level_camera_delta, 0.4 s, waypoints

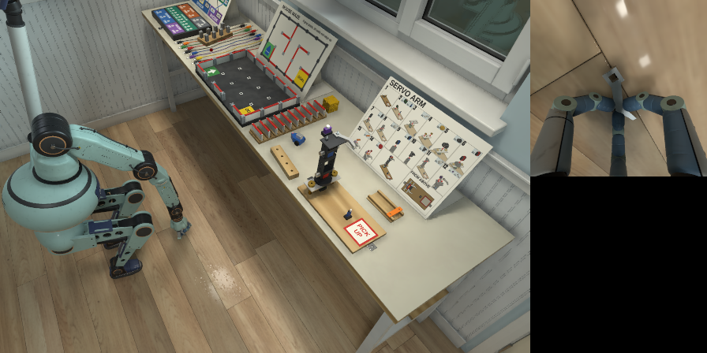R -433 1734 1097, 0 100 0, 89 0 -46, 11, tips 0 -14 132, 13 7 132, -11 6 132. Base. Camera 1734, 1 75 66, 100 -2 0

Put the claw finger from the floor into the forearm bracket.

R536360510493500515489t500502498i495497497m505500497 B500500500
